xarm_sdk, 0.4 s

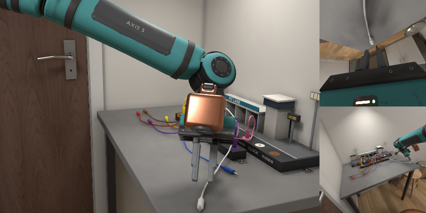R 554 -252 57, -30 -52 -80, 86 -51 0, 19. Camera 292 -757 342, 31 92 -25, 95 -32 1
arm.set_servo_cartesian([553.8, -251.7, 57.5, -179.8, 36.8, 59.8])
arm.set_gripper_position(150)

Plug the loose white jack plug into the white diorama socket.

arm.set_servo_cartesian([552.0, -253.7, 44.0, -180.0, 44.2, 59.6])
